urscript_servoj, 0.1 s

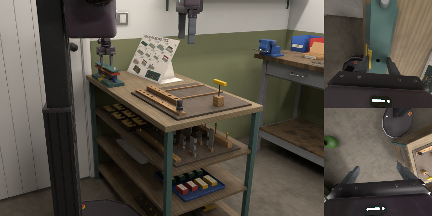R joints 11 129 -3 128 -70 36 129, 337 -371 1235, 0 0 -100, 0 100 0, 110. L joints 100 111 -133 61 -58 12 -25, 99 733 923, -1 0 -100, 94 35 -1, 50. Torso joints 880. Base. Camera 80 -1381 1361, 17 93 -33, 98 -17 1
servoj([0.1901, 2.2560, -0.0529, 2.2385, -1.2296, 0.6220, 2.2591]) # right
rq_move(1) # right
servoj([1.7470, 1.9436, -2.3273, 1.0588, -1.0143, 0.2145, -0.4378]) # left
rq_move(139) # left
set_torso([0.880])
set_base([0.000, 0.000, 0.0000])

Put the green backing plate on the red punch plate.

servoj([0.1886, 2.2562, -0.0517, 2.2387, -1.2292, 0.6218, 2.2602]) # right
servoj([1.7463, 1.9490, -2.3250, 1.0675, -1.0082, 0.2066, -0.4349]) # left
rq_move(102) # left
